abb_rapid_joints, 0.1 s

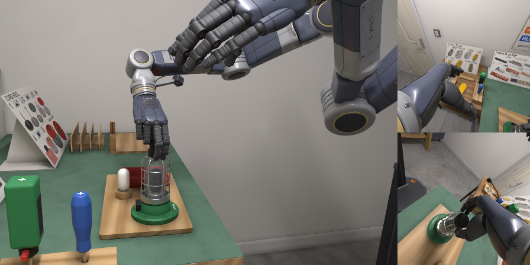R joints 41 65 -77 54 100 -85 -91, 531 -217 186, 0 0 -100, -17 99 0, 46, tips 15 16 125, 24 77 125, 6 77 125, -10 40 62, -21 39 56. L joints -61 50 53 125 -35 -91 24, 500 106 423, 42 -47 -78, -80 -60 -7, 96, tips 15 12 123, 21 -106 124, 4 -106 125, -13 -107 122, -28 -104 102. Torso joints 778. Base. Camera 623 547 423, -25 -94 -23, -97 24 5
T_ROB_R: MoveAbsJ [40.9,65.1,-76.7,54.0,99.5,-85.5,-91.4], vmax, fine, tool0;
T_ROB_R: g_MoveTo 45.8;
T_ROB_R: Set_thumb [15.3,16.2,124.6];
T_ROB_R: Set_index [23.6,77.5,125.3];
T_ROB_R: Set_middle [6.1,76.5,125.2];
T_ROB_R: Set_ring [-9.7,40.3,61.5];
T_ROB_R: Set_little [-21.2,39.0,55.7];
T_ROB_L: MoveAbsJ [-60.7,50.4,52.8,124.7,-34.7,-91.0,23.9], vmax, fine, tool0;
T_ROB_L: g_MoveTo 96.0;
T_ROB_L: Set_thumb [15.0,12.0,123.1];
T_ROB_L: Set_index [21.1,-105.6,124.2];
T_ROB_L: Set_middle [4.0,-106.2,125.3];
T_ROB_L: Set_ring [-12.6,-106.9,121.5];
T_ROB_L: Set_little [-28.2,-104.4,102.2];
Set_torso [778.3];
Set_base [0.0,0.0,0.0];

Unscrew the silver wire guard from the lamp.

T_ROB_R: MoveAbsJ [40.8,65.2,-76.6,53.9,99.6,-85.6,-91.4], vmax, fine, tool0;
T_ROB_R: g_MoveTo 44.0;
T_ROB_R: Set_thumb [14.8,17.2,124.6];
T_ROB_R: Set_index [23.3,76.1,125.3];
T_ROB_R: Set_middle [6.1,76.4,125.2];
T_ROB_R: Set_ring [-9.7,40.4,63.5];
T_ROB_R: Set_little [-21.2,39.0,58.7];
